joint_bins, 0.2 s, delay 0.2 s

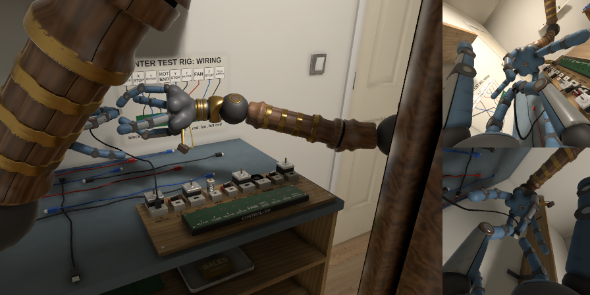R joints 42 26 -88 101 88 -22 -60, 623 239 236, 33 94 0, 0 0 100, 23, tips 0 -21 179, 143 0 160, 0 22 179, -145 0 158. L joints 66 36 -64 73 127 -98 1, 629 272 235, -3 -100 9, -100 3 1, 5, tips 0 11 177, 122 0 175, 0 -13 178, -116 0 177. Torso joints 485. Base. Camera -176 386 451, 82 -44 -37, -47 -88 1

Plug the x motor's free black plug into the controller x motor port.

157 144 97 140 147 136 120 30 128 128 128 128 128 128 128 128 128 128 128 128 128 128 128 128 128 128 128 0 128 128 128 128 128 128 128 128 128 128 128 128 128 128 128 128
